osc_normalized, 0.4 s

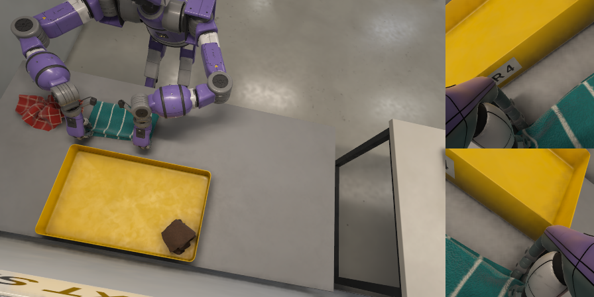R 567 -165 828, -34 -1 -94, 94 2 -34, 7, tips 16 36 124, 21 58 126, 4 58 126, -14 58 123. L 548 62 829, -34 0 -94, -94 -2 34, 5, tips 16 -38 124, 21 -59 127, 4 -57 126, -13 -58 123. Base. Camera 942 351 1882, -37 4 -93, -19 97 12

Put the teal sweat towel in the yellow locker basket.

[0.029, 0.003, 0.022, 0.000, 0.000, 0.000, 0.19, -0.003, -0.055, 0.000, 0.000, 0.039, -0.003, -0.001, 0.054, -0.004, 0.006, 0.042, -0.008, 0.026, -0.003, 0.023, 0.000, 0.000, 0.000, 0.20, -0.001, 0.054, 0.004, 0.001, -0.041, -0.006, -0.001, -0.035, -0.001, 0.006, -0.042, -0.008, 0.000, 0.000, 0.000]
